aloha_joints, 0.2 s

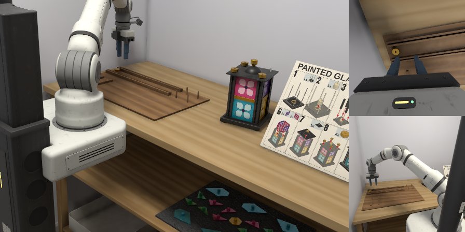R joints -38 54 60 0 66 42, 613 426 99, -1 0 -100, -7 -100 0, 39. Torso joints 508. Base. Camera -669 -1005 626, 70 60 -39, 67 -74 6
[-0.656, 0.949, 1.047, 0.000, 1.153, 0.731, 0.35, 0.508, 0.000, 0.000, 0.000]

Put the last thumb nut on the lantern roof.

[-0.692, 1.055, 0.911, 0.008, 1.175, 0.697, 0.35, 0.508, 0.000, 0.000, 0.000]
